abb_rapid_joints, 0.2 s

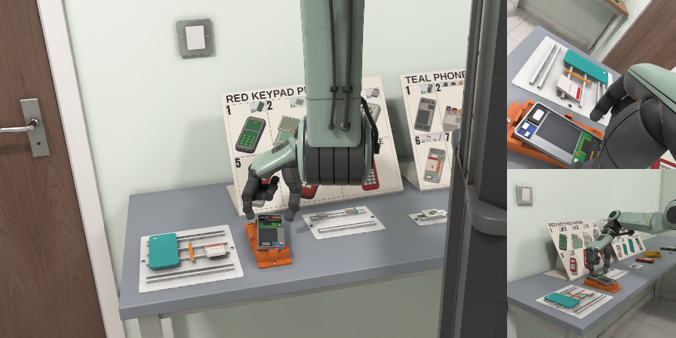R joints 84 10 82 43 -99 -94, 261 -379 865, 9 7 -99, 96 25 11, 40, tips 20 15 149, 20 97 150, 8 52 89, -13 48 79. Torso joints 790. Base. Camera 8 562 1350, 27 -89 -37, -96 -26 -6
MoveAbsJ [84.0,9.6,81.6,42.7,-98.7,-94.2], vmax, fine, tool0;
g_MoveTo 40.1;
Set_thumb [19.6,15.4,148.7];
Set_index [19.9,96.9,150.0];
Set_middle [8.3,52.4,89.1];
Set_ring [-13.2,48.3,79.1];
Set_torso [789.6];
Set_base [0.0,0.0,0.0];

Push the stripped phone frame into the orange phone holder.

g_MoveTo 42.1;
Set_thumb [19.6,14.0,148.7];
Set_index [19.6,97.3,149.9];
Set_middle [7.3,52.4,90.0];
Set_ring [-13.2,48.3,80.1];
Set_base [0.1,0.0,0.0];
